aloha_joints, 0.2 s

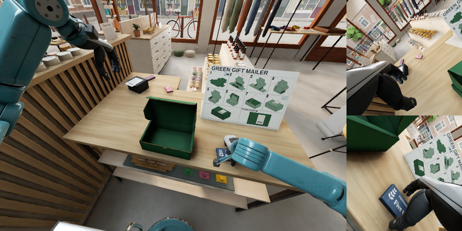R joints 51 44 -66 129 17 -101 60, 441 -204 846, 0 -28 -96, 100 4 -1, 78, tips 15 1 125, 21 93 125, 4 94 126. L joints 87 49 -40 102 62 -104 36, 549 299 1134, 0 0 -100, -100 0 0, 52, tips 15 -13 124, 21 -80 125, 4 -80 125. Torso joints 271. Base. Head 8 45. Camera 163 11 1328, 70 10 -71, 14 -99 0
[1.511, 0.851, -0.694, 1.784, 1.081, -1.812, 0.631, 0.54, 0.015, -0.013, 0.124, 0.021, -0.080, 0.125, 0.004, -0.080, 0.125, 0.895, 0.763, -1.157, 2.260, 0.289, -1.755, 1.048, 0.81, 0.015, 0.001, 0.125, 0.021, 0.093, 0.125, 0.004, 0.094, 0.126, 0.271, 0.000, 0.000, 0.000, 0.139, 0.784]

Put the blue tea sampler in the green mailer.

[1.511, 0.852, -0.694, 1.785, 1.081, -1.812, 0.631, 0.54, 0.015, -0.013, 0.125, 0.021, -0.080, 0.125, 0.004, -0.080, 0.125, 0.875, 0.763, -1.169, 2.242, 0.262, -1.728, 1.053, 0.81, 0.015, 0.001, 0.125, 0.021, 0.094, 0.125, 0.004, 0.094, 0.126, 0.271, 0.000, 0.000, 0.000, 0.139, 0.784]
